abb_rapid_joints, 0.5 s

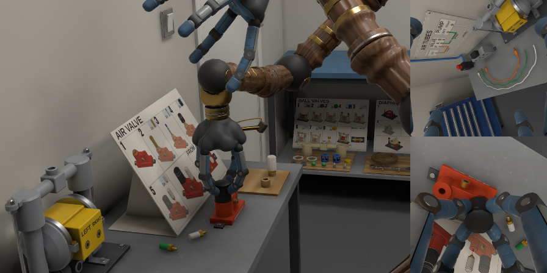R joints -9 45 -52 79 36 -106 8, 622 192 97, 0 0 -100, 58 81 0, 36, tips 0 -28 179, 28 0 178, 0 28 178, -27 0 178. L joints 72 62 -57 138 38 -108 109, 647 462 506, 74 28 -61, 2 -92 -40, 195, tips 0 110 179, 110 0 179, 0 -110 179, -110 0 179. Torso joints 376. Camera 549 1585 705, 7 -94 -32, -100 -5 -7
T_ROB_R: MoveAbsJ [-8.5,45.1,-52.0,78.5,35.6,-106.3,7.9], vmax, fine, tool0;
T_ROB_R: g_MoveTo 35.6;
T_ROB_R: Set_thumb [0.0,-27.7,178.5];
T_ROB_R: Set_index [28.4,-0.4,178.0];
T_ROB_R: Set_middle [0.2,27.5,178.4];
T_ROB_R: Set_ring [-27.1,0.1,177.9];
T_ROB_L: MoveAbsJ [71.8,61.9,-56.7,137.7,38.3,-107.8,109.1], vmax, fine, tool0;
T_ROB_L: g_MoveTo 195.4;
T_ROB_L: Set_thumb [0.0,109.8,178.8];
T_ROB_L: Set_index [109.8,0.0,178.8];
T_ROB_L: Set_middle [0.0,-109.8,178.8];
T_ROB_L: Set_ring [-109.8,0.0,178.8];
Set_torso [375.8];

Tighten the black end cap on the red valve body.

T_ROB_R: MoveAbsJ [-14.7,41.0,-40.0,78.2,26.7,-109.6,63.0], vmax, fine, tool0;
T_ROB_R: g_MoveTo 20.9;
T_ROB_R: Set_thumb [0.0,-12.8,170.9];
T_ROB_R: Set_index [9.0,0.5,167.8];
T_ROB_R: Set_middle [-0.5,6.2,167.6];
T_ROB_R: Set_ring [-8.0,-1.6,167.9];
T_ROB_L: MoveAbsJ [71.9,61.8,-56.9,137.7,38.1,-107.7,109.0], vmax, fine, tool0;
T_ROB_L: Set_ring [-109.9,0.0,178.8];
Set_torso [377.0];
